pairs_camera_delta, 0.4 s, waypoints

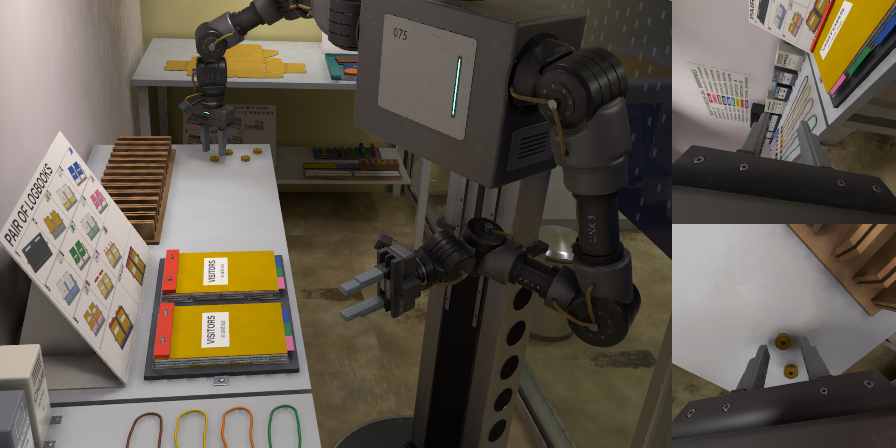R -320 -197 1955, -4 89 46, -86 -27 43, 43. L 21 123 1182, -82 31 -48, 4 86 50, 40. Base. Camera 1616, 5 -89 -46

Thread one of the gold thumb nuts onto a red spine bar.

R: position x=+0 y=+17 z=+8 rotation rx=-0.2 ry=+0.2 rz=+0.6 | L: position x=+0 y=+0 z=+0 rotation rx=+0.0 ry=-0.1 rz=+0.1 | base forward=+0 left=+0 turn_left=+0.0
